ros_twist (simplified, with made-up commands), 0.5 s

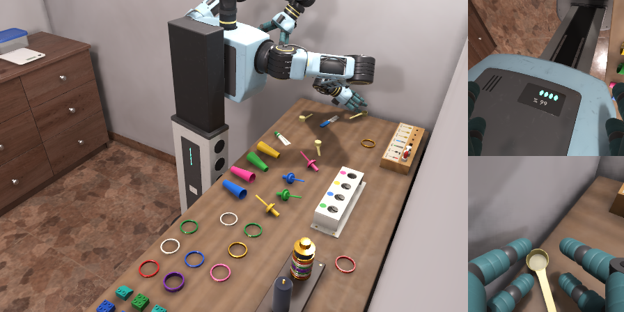R 541 -347 843, 60 -59 -53, -70 -71 0, 23, tips 19 -20 131, 19 20 131, -19 20 131, -19 -19 131. L 196 -74 1138, -49 34 -80, -6 -93 -36, 112, tips 19 66 131, 19 -66 131, -19 -66 131, -19 66 131. Base. Camera -953 -949 1665, 60 54 -59, 67 -74 0

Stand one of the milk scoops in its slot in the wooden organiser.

right_twist: {linear: {x: 0.003, y: -0.002, z: -0.059}, angular: {x: -0.01, y: 0.00, z: 0.01}}
right_gripper: {position: 0.023}
right_thumb: {thumb_x: 0.000, thumb_y: 0.000, thumb_z: 0.000}
right_index: {index_x: 0.000, index_y: 0.000, index_z: 0.000}
right_middle: {middle_x: 0.000, middle_y: 0.000, middle_z: 0.000}
right_ring: {ring_x: 0.000, ring_y: 0.000, ring_z: 0.000}
left_twist: {linear: {x: 0.000, y: 0.000, z: 0.000}, angular: {x: 0.00, y: 0.00, z: 0.00}}
left_gripper: {position: 0.112}
left_thumb: {thumb_x: 0.000, thumb_y: 0.000, thumb_z: 0.000}
left_index: {index_x: 0.000, index_y: 0.000, index_z: 0.000}
left_middle: {middle_x: 0.000, middle_y: 0.000, middle_z: 0.000}
left_ring: {ring_x: 0.000, ring_y: 0.000, ring_z: 0.000}
cmd_vel: {linear: {x: 0.000, y: 0.000}, angular: {z: 0.000}}
